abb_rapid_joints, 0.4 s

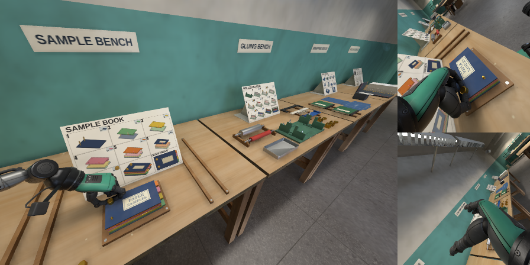R joints 45 78 66 143 81 -104 123, 202 -319 1459, 90 44 8, 41 -89 20, 96, tips 15 -12 123, 21 106 124, 4 106 125, -13 107 122, -28 104 102. L joints 97 76 -110 104 119 -46 -60, 445 270 867, 1 -1 -100, -34 94 -1, 7, tips 18 -31 106, 18 -62 107, 6 -45 70, -10 -42 62, -21 -40 56. Torso joints 260. Base. Camera 140 -9 1336, 84 -9 -53, -10 -100 1
T_ROB_R: MoveAbsJ [45.3,78.1,65.6,143.4,81.3,-103.8,122.9], vmax, fine, tool0;
T_ROB_R: g_MoveTo 96.0;
T_ROB_R: Set_thumb [15.0,-12.0,123.1];
T_ROB_R: Set_index [21.1,105.6,124.2];
T_ROB_R: Set_middle [4.0,106.3,125.3];
T_ROB_R: Set_ring [-12.5,106.7,121.6];
T_ROB_R: Set_little [-28.1,104.4,102.2];
T_ROB_L: MoveAbsJ [96.6,76.4,-110.0,104.5,118.9,-46.0,-59.6], vmax, fine, tool0;
T_ROB_L: g_MoveTo 7.3;
T_ROB_L: Set_thumb [18.2,-30.9,105.8];
T_ROB_L: Set_index [18.2,-61.8,107.0];
T_ROB_L: Set_middle [6.3,-44.6,69.6];
T_ROB_L: Set_ring [-10.0,-41.8,61.7];
T_ROB_L: Set_little [-21.2,-40.4,55.9];
Set_torso [260.1];
Set_base [0.0,0.0,0.0];

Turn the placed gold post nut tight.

T_ROB_L: g_MoveTo 0.0;
T_ROB_L: Set_thumb [15.3,-40.4,103.7];
T_ROB_L: Set_index [21.0,-53.0,104.8];
T_ROB_L: Set_middle [6.3,-44.6,68.9];
T_ROB_L: Set_ring [-10.1,-41.7,61.7];
T_ROB_L: Set_little [-20.8,-40.4,56.0];
Set_base [0.0,-0.1,0.0];
